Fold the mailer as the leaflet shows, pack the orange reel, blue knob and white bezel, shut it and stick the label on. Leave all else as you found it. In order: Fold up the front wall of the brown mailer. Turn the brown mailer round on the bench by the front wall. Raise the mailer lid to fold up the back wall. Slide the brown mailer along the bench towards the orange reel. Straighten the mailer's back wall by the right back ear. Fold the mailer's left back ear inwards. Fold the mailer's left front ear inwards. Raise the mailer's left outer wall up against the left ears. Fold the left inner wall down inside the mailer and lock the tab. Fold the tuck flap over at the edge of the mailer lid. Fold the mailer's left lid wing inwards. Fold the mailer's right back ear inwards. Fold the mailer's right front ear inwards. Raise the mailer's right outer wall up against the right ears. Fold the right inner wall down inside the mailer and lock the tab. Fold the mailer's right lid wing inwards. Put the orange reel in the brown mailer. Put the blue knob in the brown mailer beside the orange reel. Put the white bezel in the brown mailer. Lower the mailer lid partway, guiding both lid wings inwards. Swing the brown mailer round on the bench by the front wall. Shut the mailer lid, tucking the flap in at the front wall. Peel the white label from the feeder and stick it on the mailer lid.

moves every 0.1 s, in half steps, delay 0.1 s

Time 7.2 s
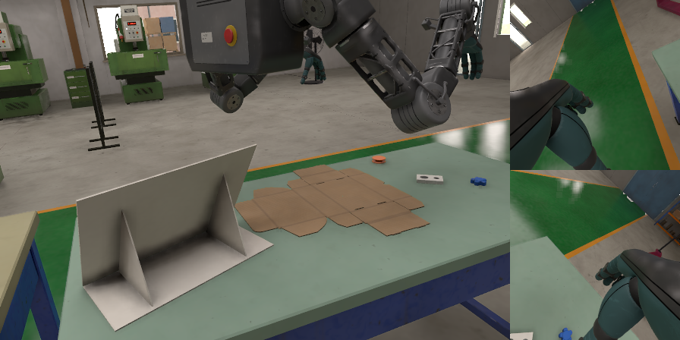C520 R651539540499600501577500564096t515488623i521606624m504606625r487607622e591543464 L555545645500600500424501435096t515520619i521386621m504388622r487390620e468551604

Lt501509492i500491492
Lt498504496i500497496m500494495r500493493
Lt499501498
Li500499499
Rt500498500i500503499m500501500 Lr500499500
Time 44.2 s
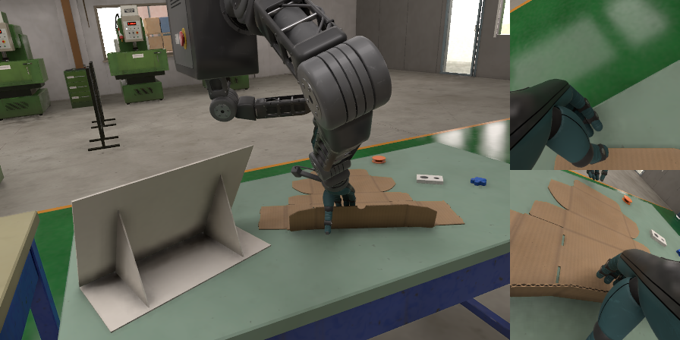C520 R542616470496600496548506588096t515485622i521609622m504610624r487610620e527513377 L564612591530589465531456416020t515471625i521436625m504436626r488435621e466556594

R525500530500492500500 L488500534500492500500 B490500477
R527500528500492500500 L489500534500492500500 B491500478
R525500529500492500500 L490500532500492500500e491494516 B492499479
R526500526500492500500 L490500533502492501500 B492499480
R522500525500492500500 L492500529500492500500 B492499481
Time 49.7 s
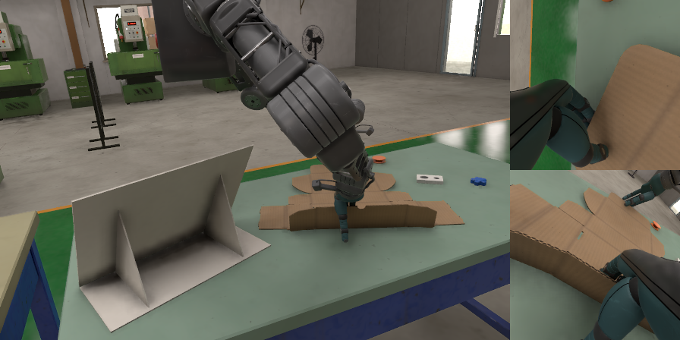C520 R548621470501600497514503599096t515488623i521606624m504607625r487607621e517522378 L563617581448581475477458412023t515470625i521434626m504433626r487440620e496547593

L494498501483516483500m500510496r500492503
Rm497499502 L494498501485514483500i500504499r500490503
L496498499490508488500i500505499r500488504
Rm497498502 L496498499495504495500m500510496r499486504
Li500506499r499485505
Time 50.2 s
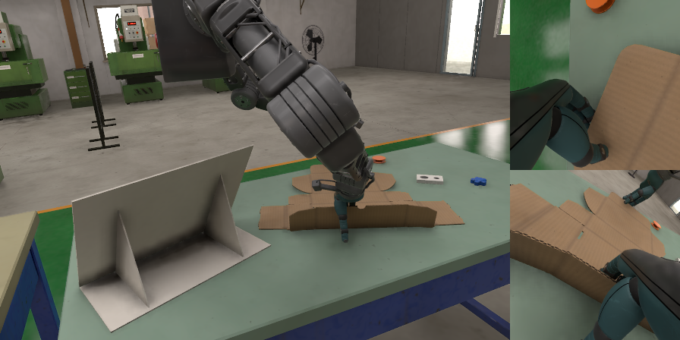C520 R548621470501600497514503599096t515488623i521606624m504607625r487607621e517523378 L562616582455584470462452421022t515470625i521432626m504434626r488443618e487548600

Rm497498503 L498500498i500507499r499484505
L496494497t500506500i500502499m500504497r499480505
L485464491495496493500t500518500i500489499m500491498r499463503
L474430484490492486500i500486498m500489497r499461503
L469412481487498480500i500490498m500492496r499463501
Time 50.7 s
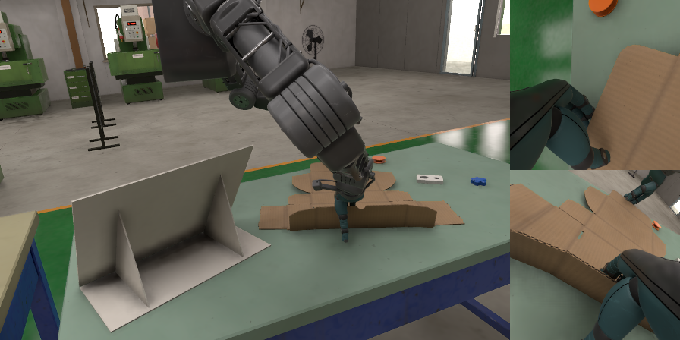C520 R548621470501600497514503599096t515488623i521606624m504608625r487607621e517523378 L561611580458585467462451422044t515481625i522421626m504424626r489433619e485547601

Rm496496502 L471408481486508475500m500499496r499466500e442486543
L472408473484516475500i499506499m500504497r498465499e444482543
Rm496495503 L473410465484522473500i499511500m500507498r498465499
Rm496495503 L472418459485528471500i500516501m500510499r498465499
Rm496495503 L471426455483532471500i501520501m500511499r497464500
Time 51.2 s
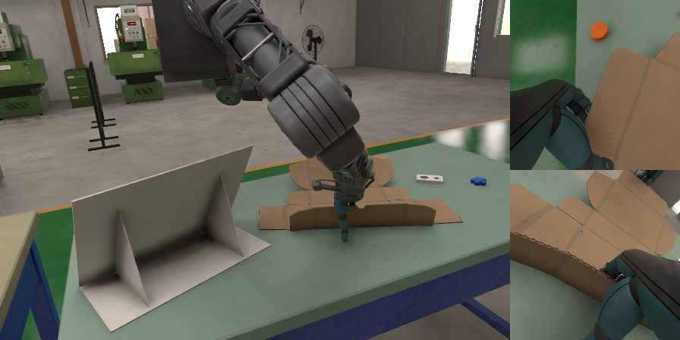C520 R548621471501600497514503599096t515488623i521606624m504608625r487607621e517523378 L554588572470587460444451434067t515488625i519403623m504412624r491425618e472544610

L470434450483534471500i502525501m500512499
Rm496494503 L470442450485536471500i501517500m500502501r497504501
L475452455485536471500i500511500m500497502r499519503
Rm496493503 L479460458484536473500r500519503
L481466456486534475500i500503500r501515501
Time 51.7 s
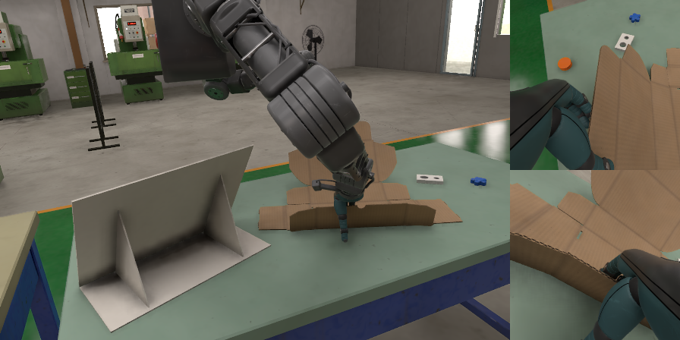C520 R548621471501600497514502599096t515488623i521606624m504608625r487607621e517523378 L548572560479588456416461462051t515489625i521425625m504420625r487406621e460540617

Rm496493503 L481468454486534475500i500501500m500499500
Rm496492503 L484476453484536473500i500499500
L484484453484536473500i500498500
L486492449486534475500i501498500
Rm497492503 L488500447487534478500i501497500
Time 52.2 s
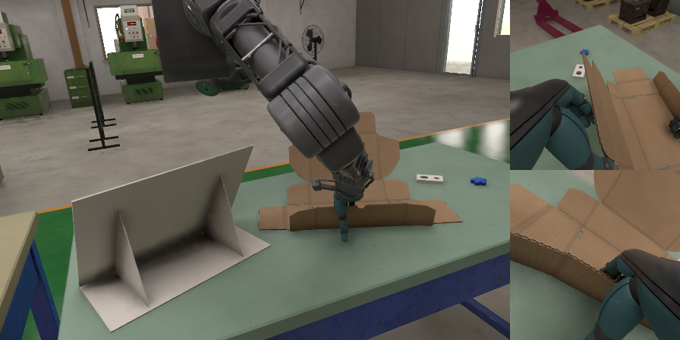C520 R548621471501600497513502599096t515488623i521606624m504608625r487607621e517523378 L544565548485586451402481496053t515488625i521423625m504418625r488417622e452536620

Rm497491503 L489528456491532482500i501497500
L489558470498528488500i500497500
L490586486509518493500i500497501
L492602497519510497500
Rm497491503 L492610501529504497500
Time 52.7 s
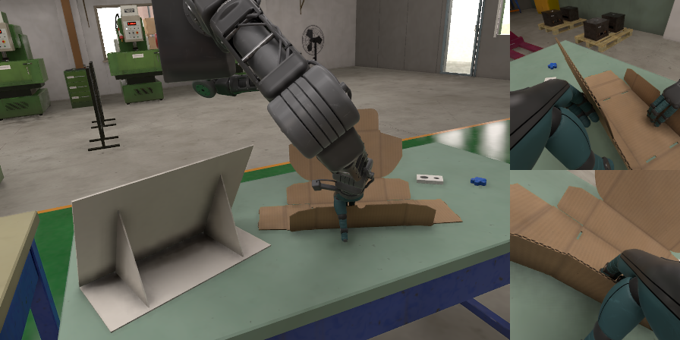C520 R548621471501600497513503599096t515488623i521606624m504607625r487607621e517523378 L542576540484587453402493519055t515488625i521420625m504418625r488418622e450537618

L492608499536502494500i500499500
L493608495542500493500
L493610491544500493500
Rm497491503 L495608483542500493500
L496600477535500496500i500501500
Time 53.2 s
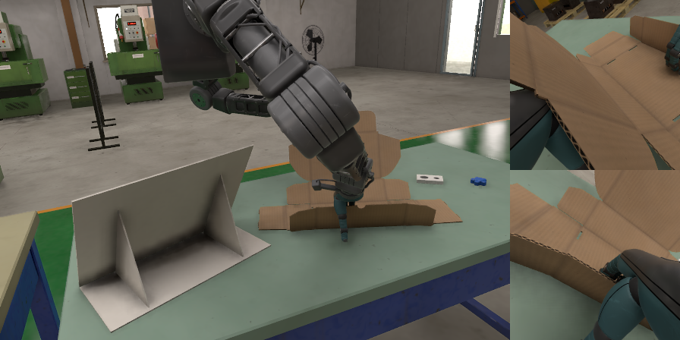C520 R548621471501600497513503599096t515488623i521606624m504607625r487607621e517523378 L540608540489598486402491518056t515488625i521418626m504418625r488418622e449547606

L498556477508500499500
L500512478481500503500
L500488488469498505500
L500482488464498506500
Rm497491504 L502480486463498506500
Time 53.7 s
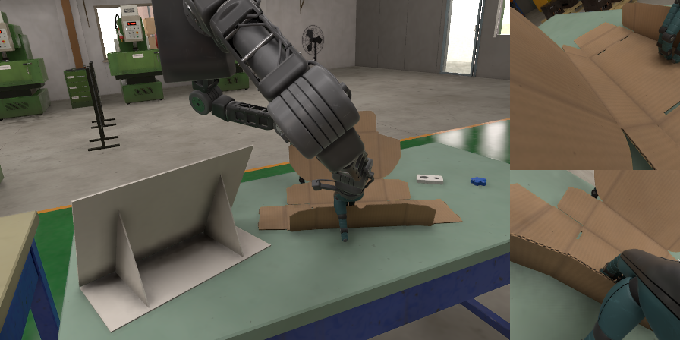C520 R548621471501600497514503599096t515488623i521606624m504607625r487607621e517523378 L540617535488598482402491519055t515488625i521418626m504418625r488418622e449550601

L504480487463498506500
Rm497490504 L509484481463498506500
L514486478464496506500
Rm498490503 L513490484477496504500
Rm498490503 Li501496499
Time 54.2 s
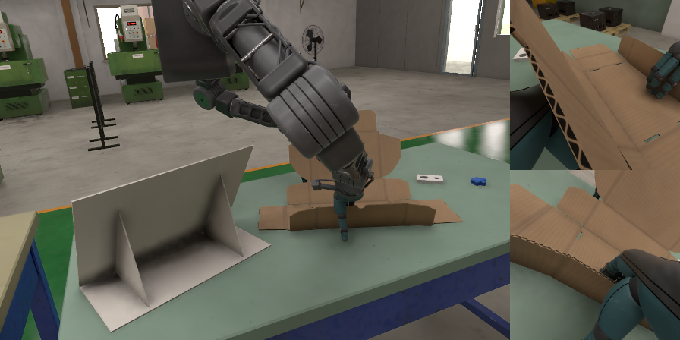C520 R548621471501600498514502599096t515488623i521606624m504606626r487607621e517523378 L541612529483584448402492519053t515488625i520422626m504418625r488418622e452547607

hold
Li501493500
Li501491500
hold
Li502491500
Li502491500
hold
Li502492500
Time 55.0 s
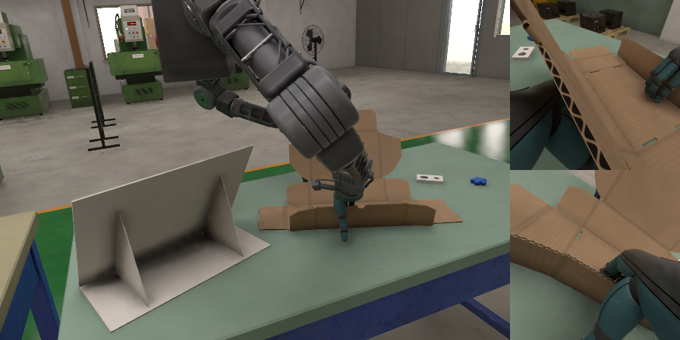C520 R548621471501600498514502599096t515488623i521606624m504606625r487607621e517523378 L541612529483583447402492519055t515488625i521420625m504418625r488418622e453547607

Rm498491502 Li502492500
L503494492
L509482471502498498500
L515472448504496499500i501493499
L516472430515498496500
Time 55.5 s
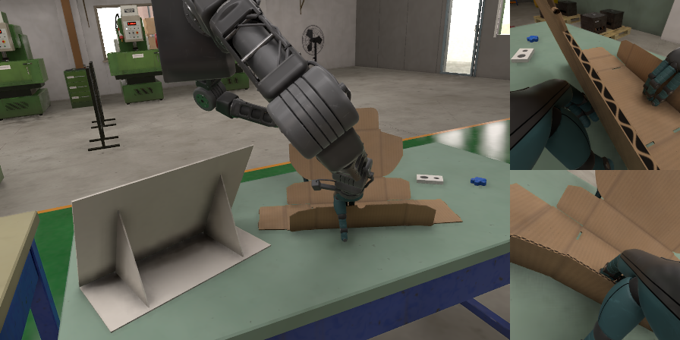C520 R548621471501600497514502599096t515488623i521606624m504606625r487607621e517523378 L542610526484584448402492518055t515488625i521418626m504418625r488418622e452548606

L515480423523498496500
Rm498491504 L507492420529500495500
L501508421529500495500i502496500
Rm498491504 L498526429527500496500
L496538440523502498500i502499501
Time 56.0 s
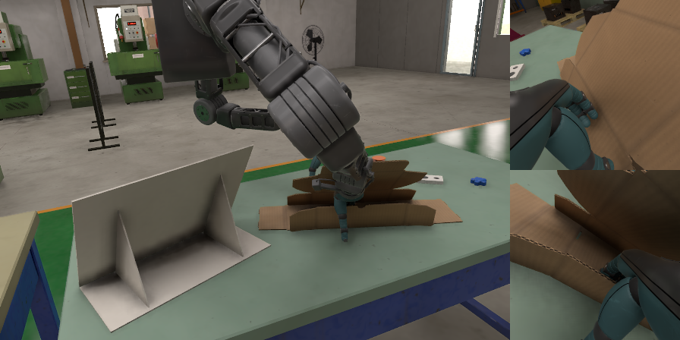C520 R548621471501600497514503599096t515488623i521606624m504607625r487607621e517523378 L545608508488593467401492515058t515488625i521414625m504418625r488418622e454557586

L495536459516502499500i502500501
L487536467510502502500
Rm497494503 L482534473
Rm497495503 L480532476i504491502
Rm496496503 Li506489502
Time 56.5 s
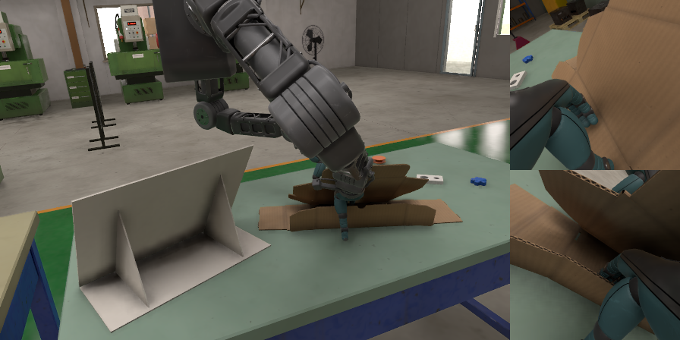C520 R548620472501600498514502599096t515488623i521606624m505603626r487607621e517523378 L547611504493597476401496512053t515488625i518423624m504418625r488418622e455560576

Li506488502
Rm496497502 Li507487502
Rm496498502 Li506486502
Li506485502
Rm496499502 Li507484502
hold
Rm495500502 Li508484502
hold
Rm495500502 L482530477i509483501
Rm495501502 L482518487496506512500i510483501
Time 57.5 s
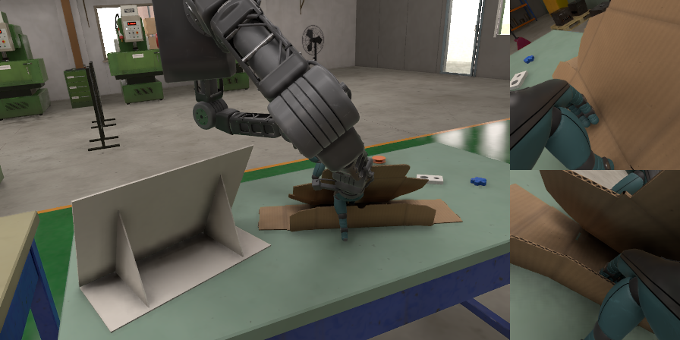C520 R548621472501600498514502599096t515488623i521606624m504604625r487607621e517523378 L547611504494597476401496512053t515488625i519422625m504418625r488418622e455560576

L483506495492506513500i510482500
L486514488496506510500i510484500
Rm496500503 L492526474505506505500
L493530468507504505500i507490499
L489534470505504507500i506489499
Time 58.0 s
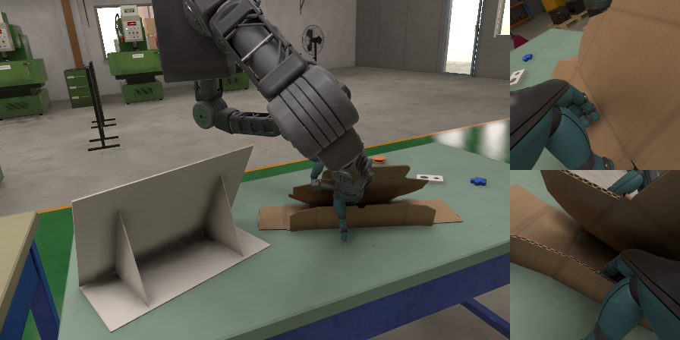C520 R548621472501600497514502599096t515488623i521606624m503605625r487607621e517523378 L546611505492597475401495512056t515488625i523418626m504418625r488418622e454560578

L485536471505506509500
Rm496502502 L480538472i506485500
L480538472i506484500
Rm496503502 Li506483500
Li507482500
hold
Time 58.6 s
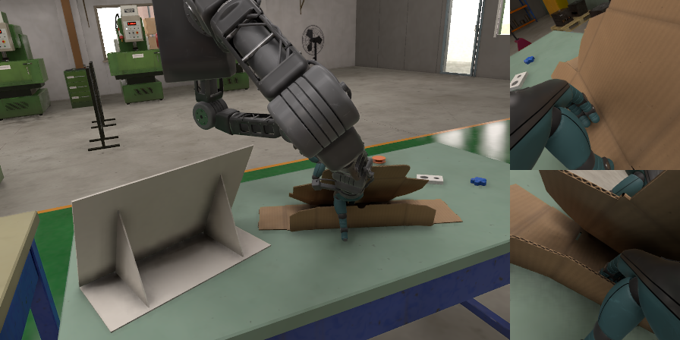C520 R548621472501600498513502599096t515488623i521606624m504605626r487607621e517522378 L547611504494597476401497512054t515488625i521421625m504418625r488418622e455560576

Rm496504501 Li507481500
Li507480500
hold
Rm496504501 Li507480500
Rm496504501
hold
Rm496505502
Li508480500
hold
L481532479502506512500
Rm495505501 L480518489496506513500
L483508495494506513500i508484500
L488516486498506510500i508487500
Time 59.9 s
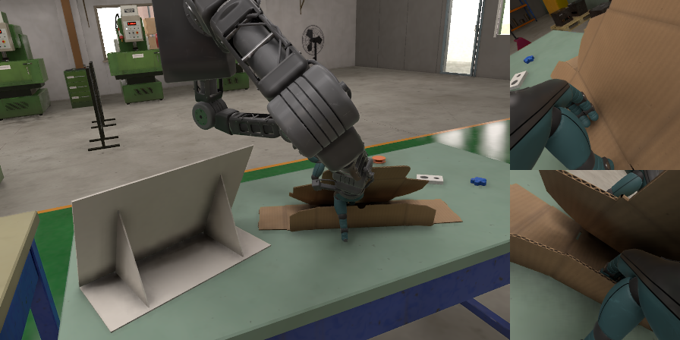C520 R548621471501600498514502599096t515488623i521606624m504606626r487607621e517522378 L546611504494597476401497512056t515488625i521417625m504418625r488418622e454560577

L494526477505506507500i507492500
Rm496502501 L492530472507504507500i506493500
L488534474i506492500
L486536475505506509500i506491500
Rm496502501 L484538477i507491500
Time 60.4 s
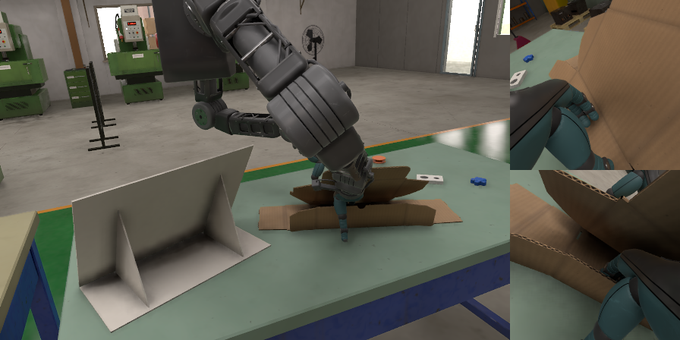C520 R548621471501600497514502599096t515488623i521606624m504607625r487607621e517522378 L546611504493597476401496511056t515488625i521416626m504418625r488418622e454560576

hold
L482536477
hold
hold
L481514495494506513500e513496520
L482494513486506514500
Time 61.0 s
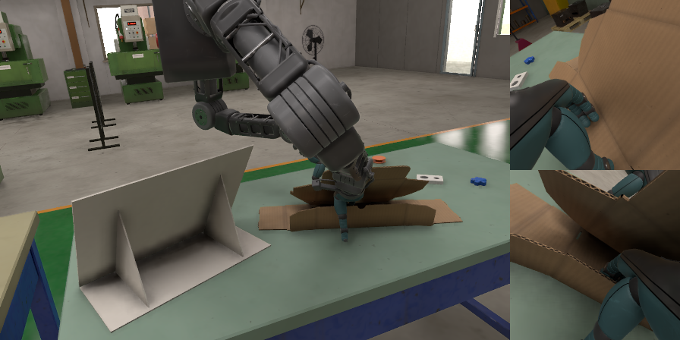C520 R548621471501600497514503599096t515488623i521606624m504606625r487607621e517522378 L547611504495597476401497511055t515488625i521418625m504418625r488418622e454560576

Rm495502502 L490482535482506513500i506493500
R497522491487502504500m496500503 L499476553478506511500i504499500
R500508502491502503500m496497503 L499484569474504508500i502503500
R500492510493502503500m496495503 L496498574471500505500i496507500
R501474508493502503500m497496502 L489512569473500506500i494508500
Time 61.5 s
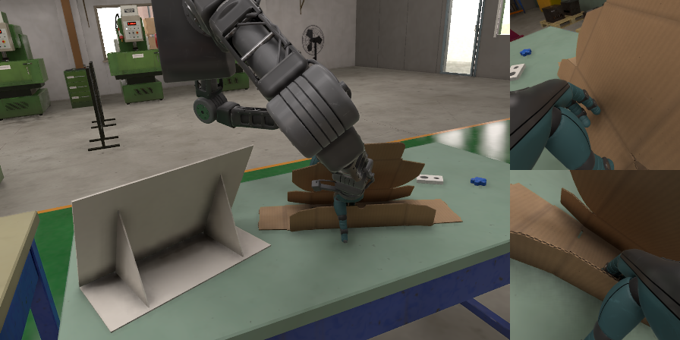C520 R548621470501600497514503599096t515488623i521606624m504611625r487607621e517522378 L545607511487591462401493516060t515488625i528408626m504418625r488418622e454555591

R503462505m501497500 L486520561477500504500i494507500
R502472498m502499499 L492516537485498504500
Rm503500498 L496508513
hold
hold
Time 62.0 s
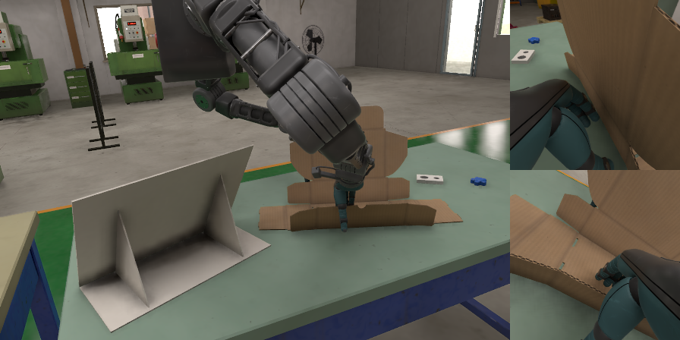C520 R548614471499600495514505599096t515488623i521606624m502606626r487607622e517521377 L542609525485582445402493516056t515488625i521418626m504418625r488418622e452548605

hold
hold
R500504502
R498504502
L498502502
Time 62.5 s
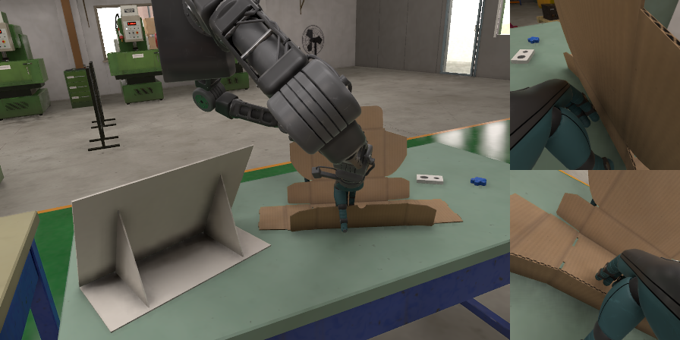C520 R548615471499600494514506599096t515488623i521606624m504606625r487607622e517521377 L542609525484582445402492516056t515488625i521418626m504418625r488418622e452548605

hold
hold
hold
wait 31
R526494502502490500500t500506501i500497501m500497500r500496500
R552488507504478501500t500517501i500488501m500488500r500488500
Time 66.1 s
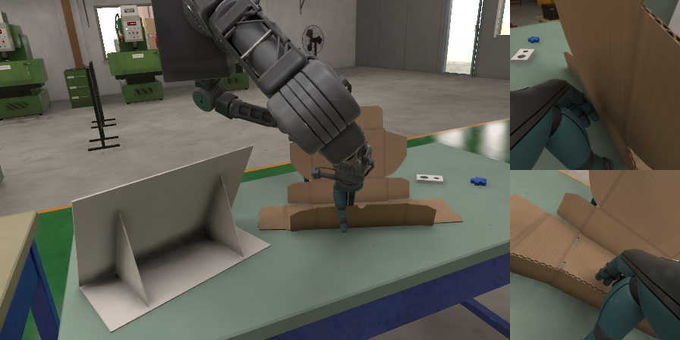C520 R547615471499600494514506599096t515488623i521606624m504606625r487607622e517521377 L542609525484582445402492516056t515488625i521418626m504418625r488418622e452548605

R565482509506474501500t500516501i500488501m500488500r500488500
R563482508506474501500t500513500i500489499m500488500r500488500
R562484506506474501500t500513500i500490499m500488500r500488500
R558484506504476501500t500514500i500489500m500488500r500488500
R536490504502484498500t500515500i500487500m500488500r500488500 L502500500
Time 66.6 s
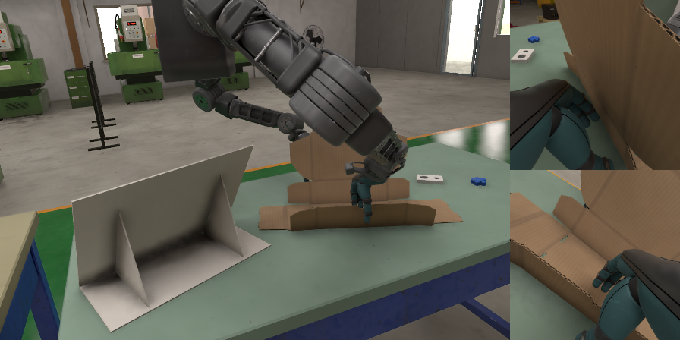C520 R563611473500600499493501600066t515509624i521589625m504590625r487589622e526520382 L542609525484582445402492516056t515488625i521418626m504418625r488418622e452548605

R514496502t500511500i500487500m500488500r500488500
Rt500509500i500488500m500488500r500488500
Rt500508500i500488500m500488500r500488500
Rt500508500i500489500m500488500r500488500
Rt501503499i500498499m500499499r500494500
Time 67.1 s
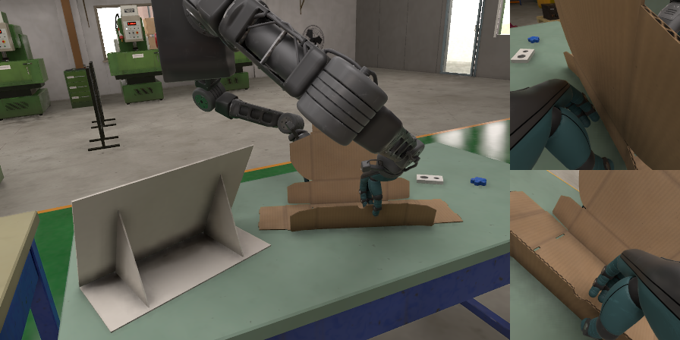C520 R568610474500600500486500599028t515526624i521569625m504570625r487570622e528521385 L542609525484582445402492516056t515488625i521418626m504418625r488418622e452548605

Rt502514496i500492498m500496499r500496500
Rt500501500i500498500m500499500
Rt501511497i500492498m500494499
R498498500t502519492i499488496m501492497r500496500
Rt503523490i499486495m501491497r500497500
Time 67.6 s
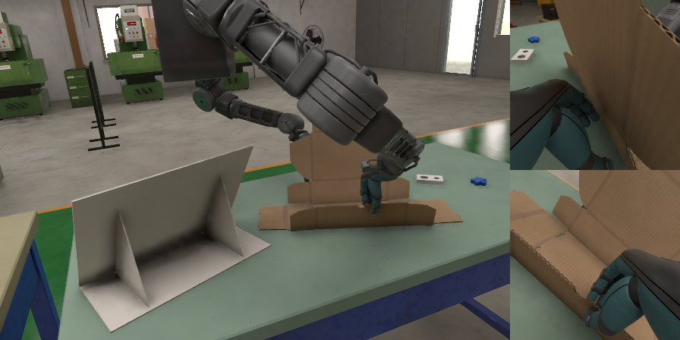C520 R568610474500600500486501599011t516536623i521560624m504563625r487562622e528521385 L542609525484582445402492516056t515488625i521418626m504418625r488418622e452548605

Rt501512495i499492498m500495499r500495500
Rt500502500i500495499m500501501
Rt500498501i500498500m500503502
Rt501506498i500493498m500500501 L501496492502500498500
Rt502519491i500487494m500496498 L506488477506502499500
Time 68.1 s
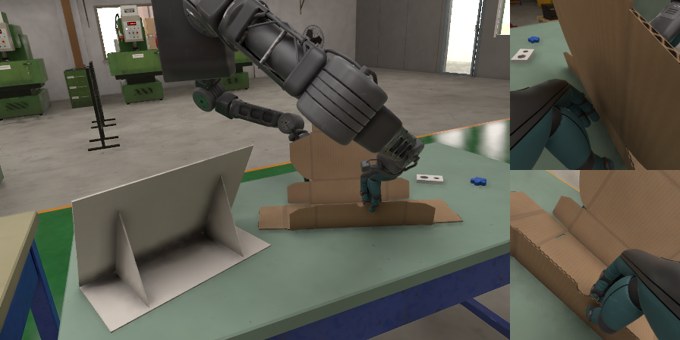C520 R567610474500600500486500599002t516541622i521557624m504557623r487557622e528521384 L542609525484582445402492516056t515488625i521418626m504418625r488418622e452548605

R500500500t503523488i500486493m500494497 L510484465510502500500
Rt503524488i499484493m500494497r500497500 L510486461514500498500
R501500506i498483493m500495499 L508490475512500498500
R502500512i498482493 L507496497i500499499
R506500527500502500500i500481492m500494498e514502514 L510500526502502498500
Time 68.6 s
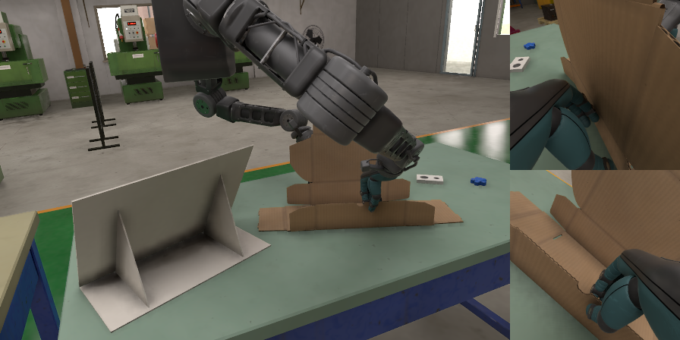C520 R567610474500600500486501599000t516544621i520557624m504555623r487555622e528521385 L544606518485587453402492516055t515488625i521419626m504418625r488418622e453552598

R508500538500504500500t503523489i501481492r500498500 L513500543500504500500
R509498546500504500500i500481491m501493497 L516500551500504500500
R508500552500504500500 L519500556500504500500
R511500555500506500500t500526487i492483492r501495498 L519500558500506500500
R511500557500506500500 L520500560500506500500
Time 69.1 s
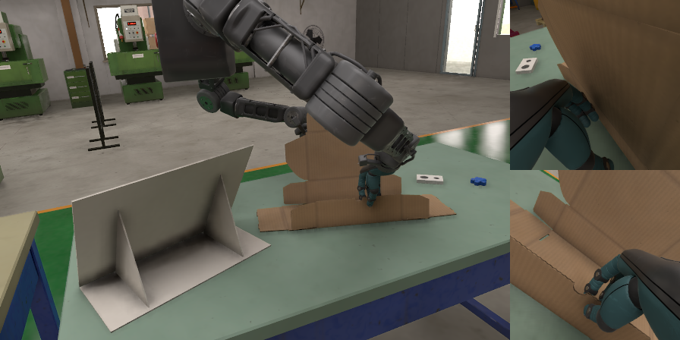C520 R569609484500600500489501599000t519542622i528553624m505554623r487553622e532523391 L547606529484587454402492519056t515488625i521418625m504418625r488418622e456548605

R513500557500504500500 L520500560500504500500
R511500555500504500500 L518500560500504500500
R510500548502506500500t499527486i492483491 L517502554500506500500
R507500542 L515500545
R506500527500502500500 L508502538496502501500
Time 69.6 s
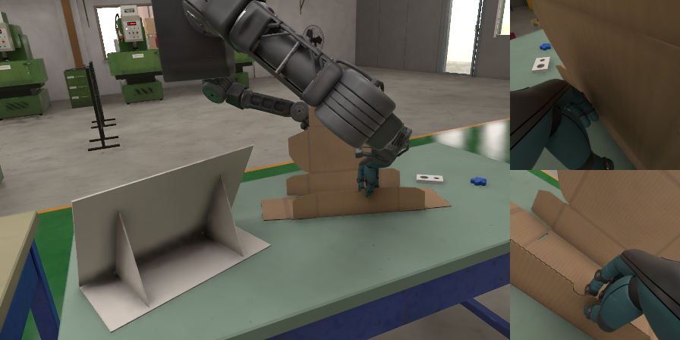C520 R572610497500600500493501600000t518542622i527553624m505554623r487553622e537528401 L552606543482587455403492523056t515488625i521418625m504418625r488418622e461542614

Rt502525487 L502506537489502502500
R502500502500502500500 L496512538485500504500
L493518539488500502500
L493516531491500503500
L497508516
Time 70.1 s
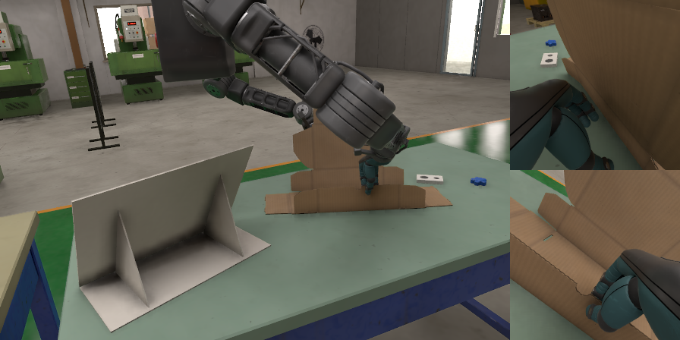C520 R573610502500600500495500600000t516543622i519555624m505554624r487553622e538528403 L553608554480583448404493526056t515488625i521418625m504418625r488418622e461538618

L499500504
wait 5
Rt501524487
hold
hold
R500498500t501513495i501490496m500496498r501498499
R500492500t501500500i500499500m500499500r500499500
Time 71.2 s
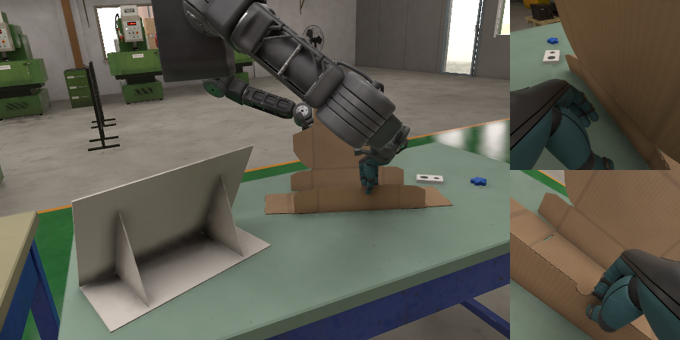C520 R573610502500600500495500600000t516543622i519555624m505554624r487553622e538528403 L552609556479582447404492526056t515488625i521418625m504418625r488418622e460537619

R500472500t500498500i499502500m500502500r500502500e510484491
R502450498502500500500t500496500i499504500m500504500r500504500
R514428488512500504500t499489500i500511500m500512500r499519501
R525418474523500510500t499474501i501524500m500520501r500527500
R533418461532500513500t499466502i501532500m500532501r501530499
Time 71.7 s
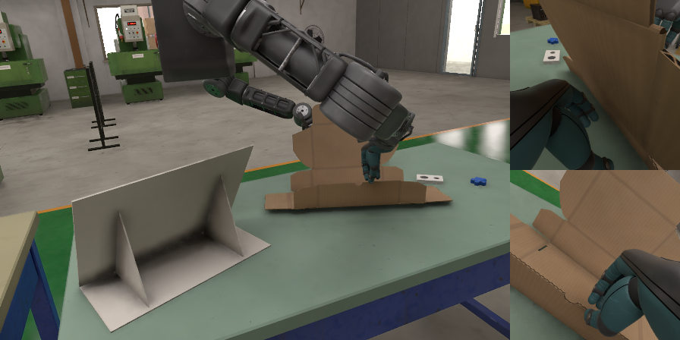C520 R574597500498600506495494600015t515534622i519563625m504563624r487565623e539524399 L552609556479582447404493526056t515488625i521418625m504418625r488418622e460537619

R536422455538500514500t500462501i501536500m500535501r501534498
R538424454544500513500t500465496i501536493m500537495r501532494
R538426452547502512500t501472492i501524492m500529492r500524494
R539432448549502512500t498484493i501513493r500513495
R534440451545502509500t497491495i501509494m500508496r500509495
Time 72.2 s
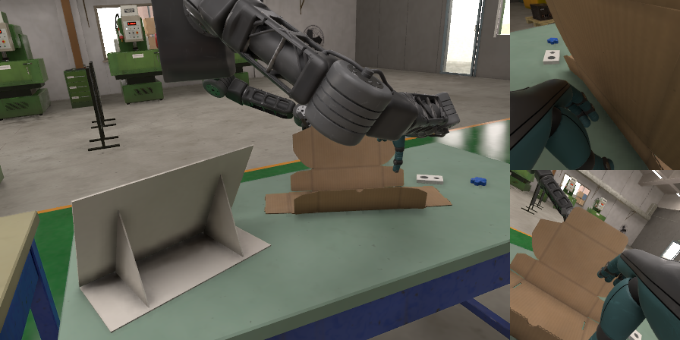C520 R584576490487590541499458591096t515481619i520612622m504615620r488613617e531522389 L552609556479582446404493526056t515488625i521418625m504418625r488418622e460537619

R521464469530502505500i501508495
R508488489t500498499i501507495
Rt502499499i501505496
Ri500505496
Ri500504496
hold
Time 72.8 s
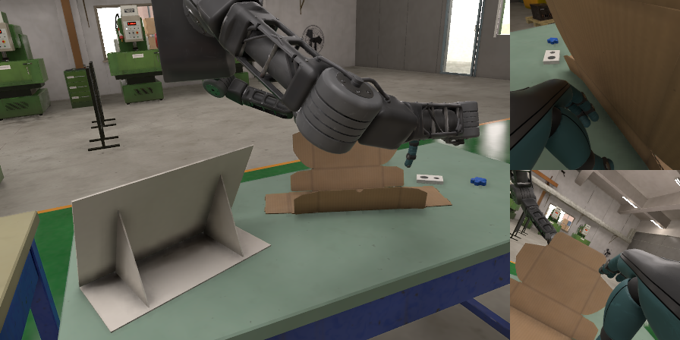C520 R588570485485581557501443582096t514475616i521617619m504619617r488619613e527525387 L552609556479582447404492526056t515488625i521418625m504418625r488418622e460537619

Ri500503497
R500500502i500503497 B500501501
Ri500503497 B505502509
Ri501504497 B514502524
Ri501504497 L504498503 B524504541
Ri500504497 B532506554
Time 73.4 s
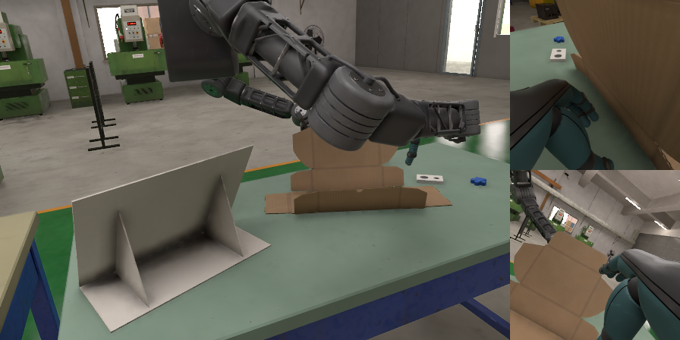C520 R589570489483581556499443582096t515475616i521617619m504619617r488619613e533525390 L552610559480582446403492523056t515488625i521418625m504418625r488418622e459537620

R501500504i500504497 B538506564
Ri500504497 B541504569
Ri500504497 B541502569
Ri500504497 B538500564
Ri500504497 B532498554
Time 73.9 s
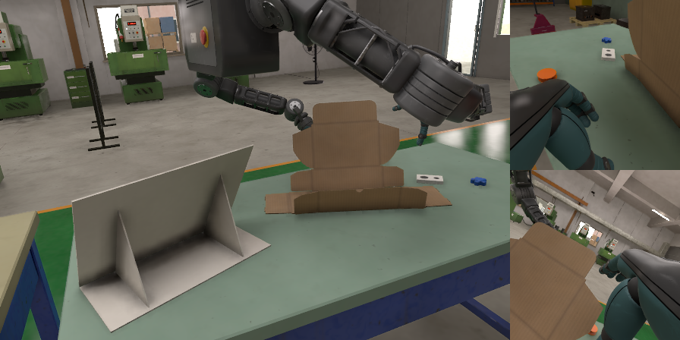C520 R609570529470581550478443579096t515475616i521618619m504619617r488619613e574525416 L555609588495582443400493498056t515488625i521418625m504418625r488418622e450537623

Ri501504497 B523498541
Ri501503497 B510499524
Ri500503497
Ri500503497
Ri500504497
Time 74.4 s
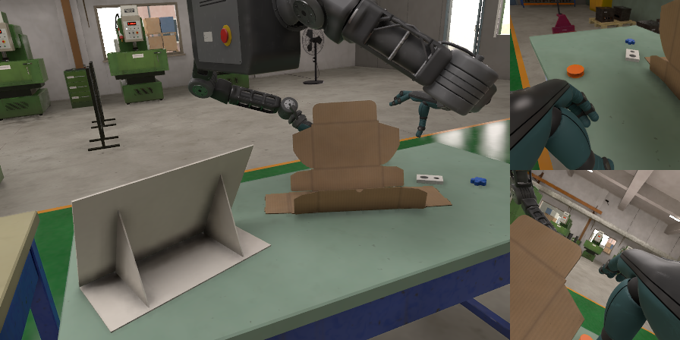C520 R613570545465581546470443577096t515475616i521617619m504619617r488619613e595525432 L553609597501582443401492488056t515488625i521418625m504418625r488418622e445537621

Ri500504497
Ri500504497
Ri500504497
Ri501504497
Ri501504497
